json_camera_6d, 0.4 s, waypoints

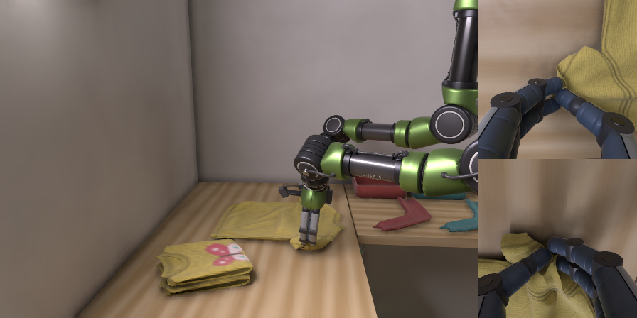R 249 128 1394, 3 97 22, 100 -3 3, 0, tips 0 -15 144, 12 -1 145, -12 3 147. L 171 196 1044, -7 96 25, 31 -22 93, 0, tips 0 7 145, 12 -3 147, -12 -3 146. Base. Camera 467, -3 -97 -23
{"right": {"position": [0.249, 0.128, 1.394], "rotation": [-0.037, -0.223, 0.974, 0.999, -0.035, 0.030], "gripper": 0.000, "thumb": [0.000, -0.015, 0.144], "index": [0.012, -0.001, 0.145], "middle": [-0.012, 0.003, 0.147]}, "left": {"position": [0.171, 0.196, 1.044], "rotation": [-0.950, -0.140, 0.280, 0.305, -0.222, 0.926], "gripper": 0.000, "thumb": [0.000, 0.007, 0.145], "index": [0.012, -0.003, 0.147], "middle": [-0.012, -0.003, 0.146]}, "base": [0.000, 0.000, 0.000]}

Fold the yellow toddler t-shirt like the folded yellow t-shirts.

{"right": {"position": [0.250, 0.132, 1.395], "rotation": [-0.039, -0.223, 0.974, 0.999, -0.043, 0.030], "gripper": 0.000, "thumb": [0.000, 0.013, 0.129], "index": [0.012, -0.018, 0.134], "middle": [-0.012, -0.022, 0.133]}, "left": {"position": [0.171, 0.196, 1.044], "rotation": [-0.950, -0.140, 0.280, 0.305, -0.221, 0.926], "gripper": 0.000, "thumb": [0.000, -0.022, 0.126], "index": [0.012, 0.022, 0.132], "middle": [-0.012, 0.019, 0.133]}, "base": [0.000, 0.000, 0.000]}
